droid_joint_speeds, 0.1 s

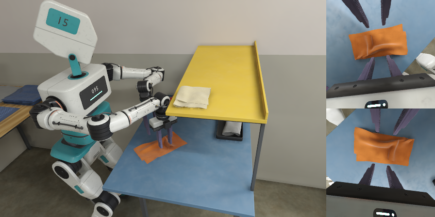R joints 92 7 -93 72 94 -87 -76, 494 15 75, -3 2 -100, 61 79 0, 45. L joints 74 36 -73 122 76 -96 44, 390 96 75, 13 -10 -99, -61 -79 0, 44. Torso joints 290. Base. Camera 887 -815 841, -36 77 -52, 92 37 -9

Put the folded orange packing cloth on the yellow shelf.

[-0.06, -0.07, -0.02, -0.08, -0.04, 0.04, 0.00, 0.65, -0.05, -0.04, -0.02, -0.13, 0.01, 0.03, -0.07, 0.65, -0.001, 0.000, 0.000, 0.00]
